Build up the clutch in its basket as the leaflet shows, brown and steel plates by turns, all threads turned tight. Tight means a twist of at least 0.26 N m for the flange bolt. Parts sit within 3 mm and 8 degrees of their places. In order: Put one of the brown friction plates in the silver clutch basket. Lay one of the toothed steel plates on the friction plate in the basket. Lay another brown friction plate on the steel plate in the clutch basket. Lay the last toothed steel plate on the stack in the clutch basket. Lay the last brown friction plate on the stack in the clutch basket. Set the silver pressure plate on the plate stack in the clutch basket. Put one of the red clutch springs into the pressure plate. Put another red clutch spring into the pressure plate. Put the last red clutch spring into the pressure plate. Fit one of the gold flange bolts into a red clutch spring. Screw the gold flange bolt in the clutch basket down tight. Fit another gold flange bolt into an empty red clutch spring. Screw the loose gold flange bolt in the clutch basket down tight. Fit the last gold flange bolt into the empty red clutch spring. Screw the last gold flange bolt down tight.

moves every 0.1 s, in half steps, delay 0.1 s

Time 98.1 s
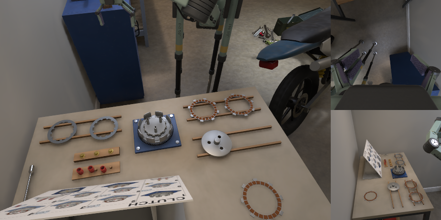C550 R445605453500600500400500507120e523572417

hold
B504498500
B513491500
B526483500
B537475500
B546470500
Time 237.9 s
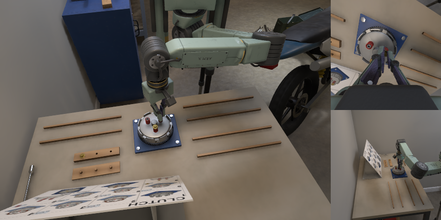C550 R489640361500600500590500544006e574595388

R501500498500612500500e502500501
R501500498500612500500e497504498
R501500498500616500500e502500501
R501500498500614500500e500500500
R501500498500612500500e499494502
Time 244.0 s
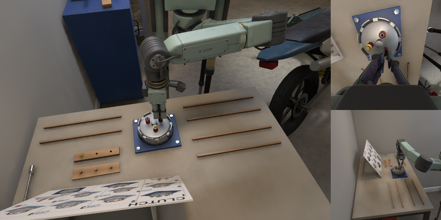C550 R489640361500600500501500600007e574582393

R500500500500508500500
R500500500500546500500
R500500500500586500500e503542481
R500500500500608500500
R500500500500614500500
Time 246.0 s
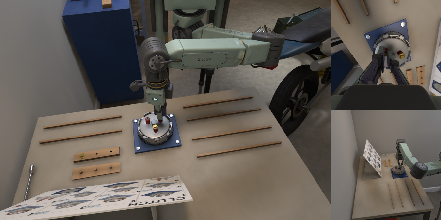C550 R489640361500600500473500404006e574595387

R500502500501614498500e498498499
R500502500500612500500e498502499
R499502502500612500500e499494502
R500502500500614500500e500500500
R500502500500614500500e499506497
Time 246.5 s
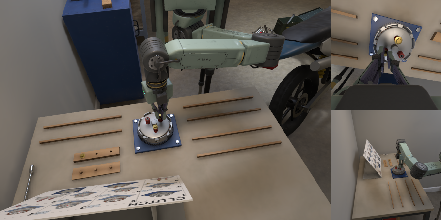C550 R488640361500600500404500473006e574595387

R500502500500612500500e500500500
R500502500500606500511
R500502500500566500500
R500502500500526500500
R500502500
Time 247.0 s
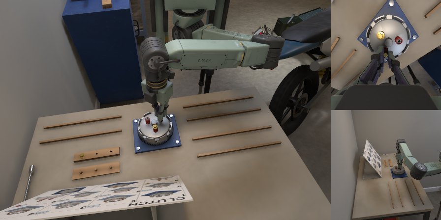C550 R489640361500600500420500559012e574597386

R501502498500490500500
R501500498500450500500
R501498498500406500500
R498496499500384500500e501448520
R498496499500378500500
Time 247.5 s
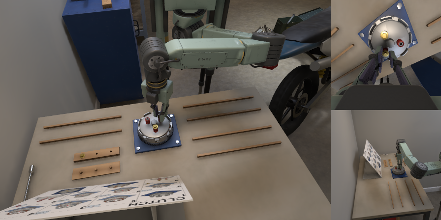C550 R489640361500600500405500531018e574594388

R501498498500378500500e499464516
R501500498500378500500e502486508
R501500498500378500500e503504499
R501500498500378500500e502498501
R500500500500378500500e502502501
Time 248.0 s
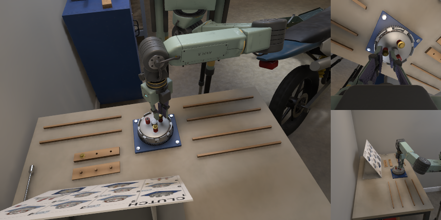C550 R489639360500600500430500429018e573586391

R502500501500378500500e502496504
R502500501500382500500e503506499
R503500499500382500500e502494504
R500502500500380500500e502500501
R502500501498380499500e502500501
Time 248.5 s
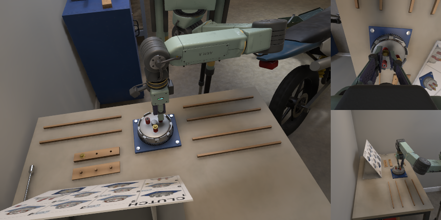C550 R489639360500600500532500405018e574586391

R501500503500380500500e500504500
R502500501500380500500e501506498
R500500500500378500500e500500500
R499500502500380500500e499496502
R499500502500380500500e499492504
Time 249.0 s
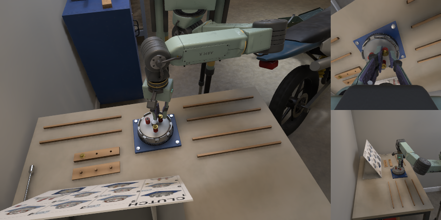C550 R489639361500600500599500487018e574586391

R499500502500382500500e499504497
R500500500500380500500e498500499
R499500502500378500500e499504497
R499500502500378500500e497488505
R497500501500386500500
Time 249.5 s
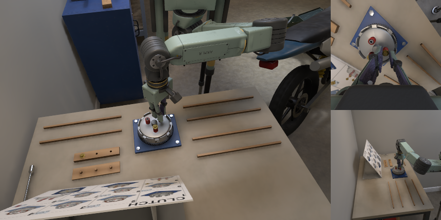C550 R489639361500600500557500582018e574586391

R500500500500428500500
R500500500500474500500
hold
hold
hold
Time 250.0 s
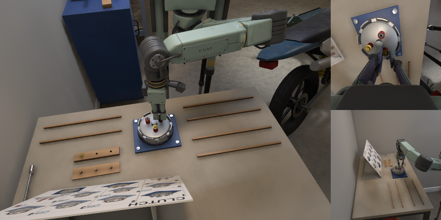C550 R489640361500600500505500600018e573581394

R500502500500492500500
R501504498500484500483
R501502498500486500500
hold
hold
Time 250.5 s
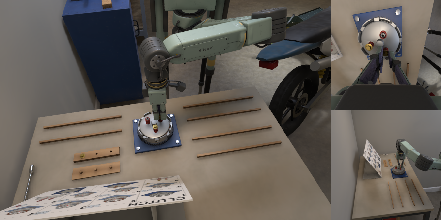C550 R489640361500600500497500600010e573580394

hold
hold
hold
R500500500
R500500500500508500500
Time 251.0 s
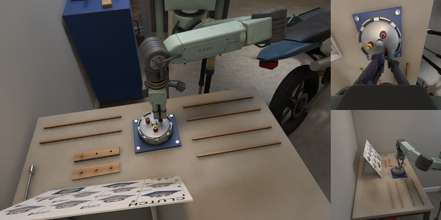C550 R489640361500600500497500600007e573580394

R500500500500546500500
R500500500500588500500e506544480
R502500501500610500500
R503500499500614500500
R501500498500612500500
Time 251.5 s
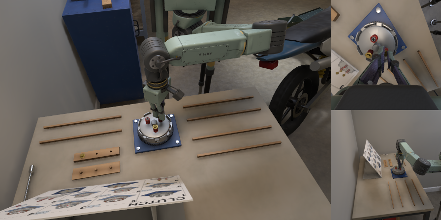C550 R489640361500600500557500582006e574587391

R501500498500612500500
R501500498500614500500e499524490
R501500498500614500500e501512496
R501500498500614500500e501512496
R501500498500612500500e500502500
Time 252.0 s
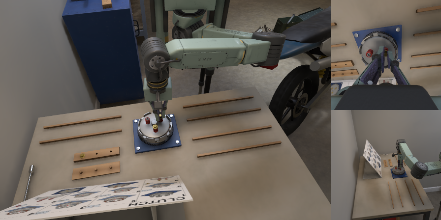C550 R489640361500600500600500493006e574595388

R501500498500614500500e500500500
R501500498500614500500e501492503
R500500500500612500500
R500502500500614500500e499496502
R500502500500614500500
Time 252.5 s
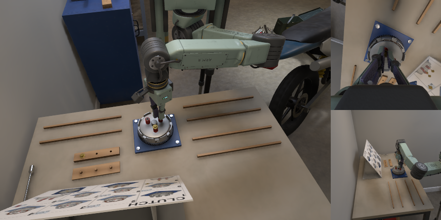C550 R489640361500600500545500411006e574596387

R500502500500616500500e497496501
R500502500501612498500e498498499
R500502500501612498500e499492502
R500502500500612500500e496496499
R500502500500612500500e499506497
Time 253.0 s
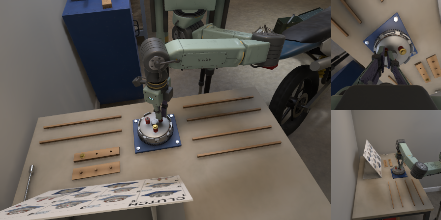C550 R489640361500600500445500416006e574595387

R500502500500612500500e498500499
R500502500500614500500
R500502500500616500500e499496502
R500502500500614500500
R500502500500612500500e500498500
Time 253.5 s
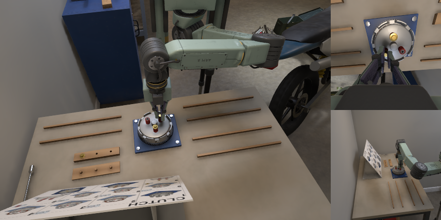C550 R488640361500600500400500504006e574596387

R500502500500606500511e499492502
R500502500500568500500
hold
hold
R501502498500492500500
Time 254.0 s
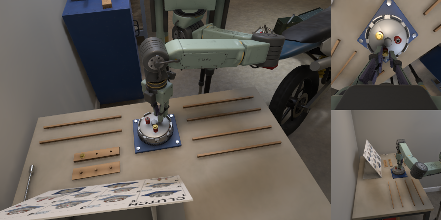C550 R488640361500600500421500561017e574596387

R500500500500450500500
R500496500500404500500
R500496500500382500500
R499498497500380500500
R501500498500378500500e498476511
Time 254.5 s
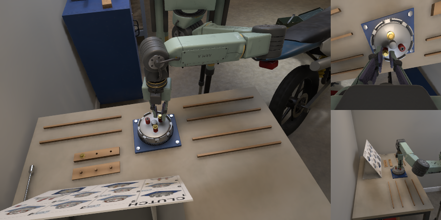C550 R489640361500600500400500498018e574590389

R501498498500380500500e499492504
R501500498500380500500e501504498
R501500498500380500500e503498502
R500500500500380500500e502498501
R502500501500380500500e503506499
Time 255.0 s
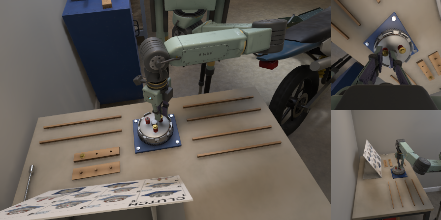C550 R489640360500600500467500405018e574586391

R500500500500380500500e502500501
R502500501500382500500e501498503
R502500501500380500500e499492504
R502502501500380500500e501506498
R500500500500378500500e500500500
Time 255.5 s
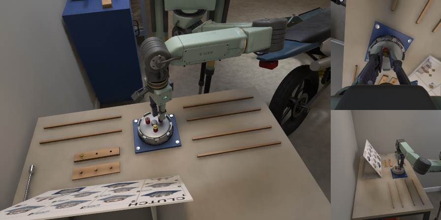C550 R489640361500600500569500428018e574586391

R499500502500378500500e499506497
R502500501500380500500e498492503
R502500501500378500500e500500500
R499500502500380500500e498500499
R499500502500380500500e498502499
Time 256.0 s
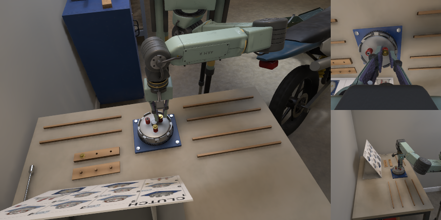C550 R489640361500600500598500520018e574586392

R499500502500380500500e498506496
R499500502500378500500e498498499
R499500502500380500500
R500500500500386500500e495472511
R500500500500428500500e497498501
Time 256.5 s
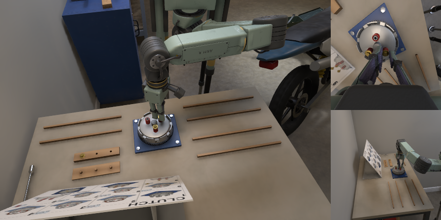C550 R489640361500600500518500598018e574582393

R498502499500474500500e501518491
hold
R500500500
hold
hold
R500502500500494500500
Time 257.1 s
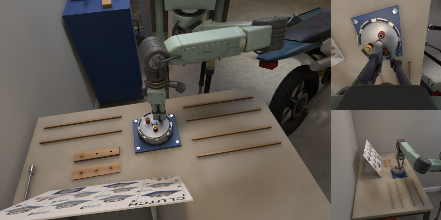C550 R489640361500600500506500600018e574585392

R502504501500488500483
R502502501500490500500
hold
hold
hold
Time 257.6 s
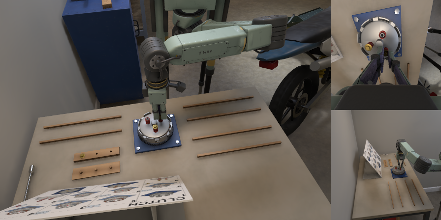C550 R489640361500600499500501600008e574584392

hold
hold
hold
R500500500500508500500
R502500501500544500500
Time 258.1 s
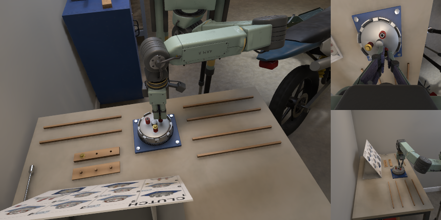C550 R489640361500600500500500600007e574584392

R502500501500582500500
R502500501500600500500e502544482
R503500499501606498500
R503500499501606498500
R503500499500604500500e500522493
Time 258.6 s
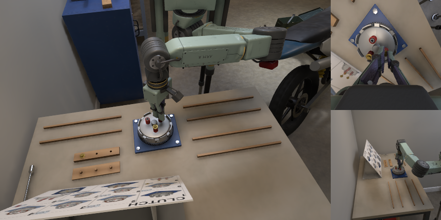C550 R489640361500600500564500577006e574592389

R503500499500606500500e501508498
R503500499500606500500e499508497
R501500498500606500500e500500500
R501500498500606500500
R501500498500608500500e501494503
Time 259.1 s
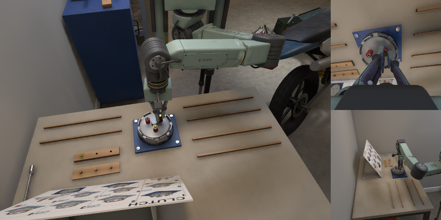C550 R489640361500600500600500491006e574596387

R501500498501606498500e502496501
R501500498501604498500e497492501
R501500498500604500500e500500500
R500500500500606500500e497502498
R500502500500598500500e499492502
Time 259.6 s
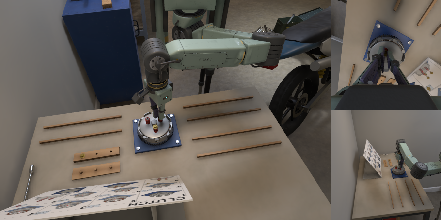C550 R489640361500600500549500413006e574595387

R500500500500564500500
hold
hold
hold
R503506499500526500500
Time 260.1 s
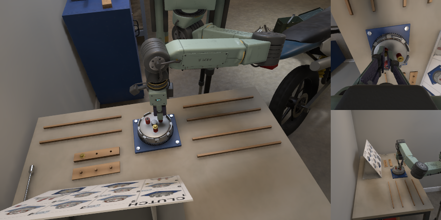C550 R489640360500600500503500400006e574595387

R500512500500554500500
R500518500500566500500e500504500
R500522500501564498500e502492504
R500526500501552498500e502502501
R500528500501540498500e502516497
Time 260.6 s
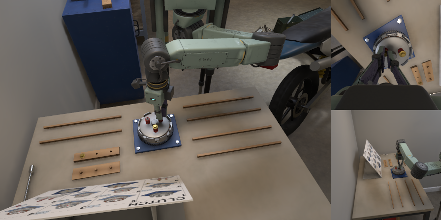C550 R489640361499600500462499407006e574595387

R501528498501522498500
hold
hold
R501532498
R500536500501506498500
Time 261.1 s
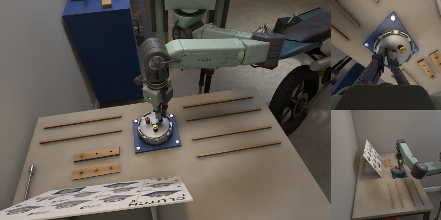C550 R489640361500600499445499416006e574596387

R500538500501544498500
R500538500503584499500e504516498
R500536500503604499500e506516499
R500536500501608498500e502520497
R500536500501612498500e503512499
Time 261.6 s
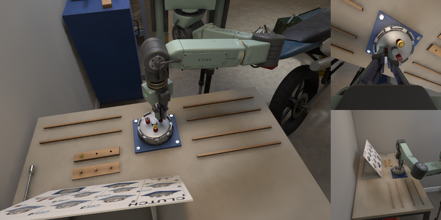C550 R489640361499600499413499451006e574596387

R500536500502604497500e502514497
R500536500503566499500
R500536500503528499500
hold
hold
